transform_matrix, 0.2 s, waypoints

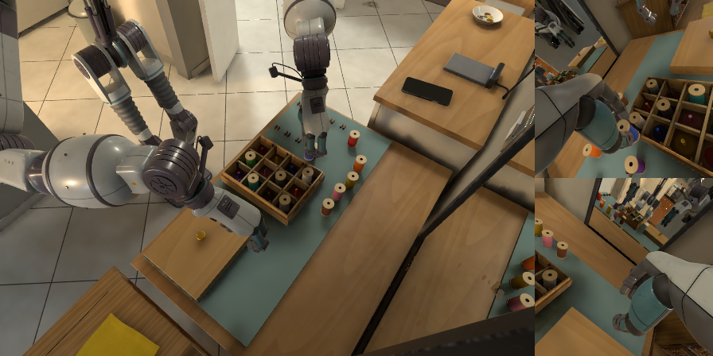R 797 -295 182, -1 0 -100, 98 17 -1, 42, tips 21 27 153, 30 89 154, 6 89 154. L 765 36 143, 0 0 -100, -78 63 0, 24, tips 21 -36 153, 30 -80 155, 6 -80 156. Camera 1025 -485 899, -32 41 -85, 79 61 -1
right matrix: -0.173 0.985 -0.013 0.797 0.985 0.173 0.002 -0.295 0.004 -0.013 -1.000 0.182; gripper: 0.042; thumb: 0.021 0.027 0.153; index: 0.030 0.089 0.154; middle: 0.006 0.089 0.154
left matrix: -0.629 -0.778 -0.001 0.765 -0.778 0.629 0.003 0.036 -0.002 0.003 -1.000 0.143; gripper: 0.024; thumb: 0.021 -0.036 0.153; index: 0.030 -0.080 0.155; middle: 0.006 -0.080 0.156

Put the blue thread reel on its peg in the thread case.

right thumb: 0.022 0.027 0.153; middle: 0.006 0.090 0.154
left matrix: -0.694 -0.720 -0.008 0.739 -0.720 0.694 -0.002 0.005 0.007 0.005 -1.000 0.140; gripper: 0.009; thumb: 0.021 -0.042 0.152; index: 0.030 -0.080 0.154; middle: 0.006 -0.075 0.154
